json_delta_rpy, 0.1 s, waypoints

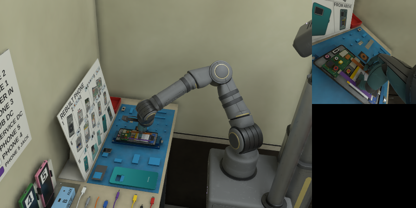R 475 -62 26, 13 14 -98, 0 -99 -14, 6, tips 15 26 90, 16 51 87, 6 37 62. Base. Camera 265 979 928, 12 -81 -57, -99 -16 3

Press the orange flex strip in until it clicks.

{"arm": {"position": {"x": -0.6, "y": 3.5, "z": -12.8}, "rotation": {"roll": 0.6, "pitch": 0.5, "yaw": 0.1}, "grip": 0.09, "thumb": {"thumb_x": 0.0, "thumb_y": 0.3, "thumb_z": 0.5}, "index": {"index_x": -1.0, "index_y": 2.5, "index_z": 4.5}, "middle": {"middle_x": 0.0, "middle_y": 0.0, "middle_z": 0.1}}, "base": {"forward": 0.0, "left": 0.1, "turn_left": 0.0}}
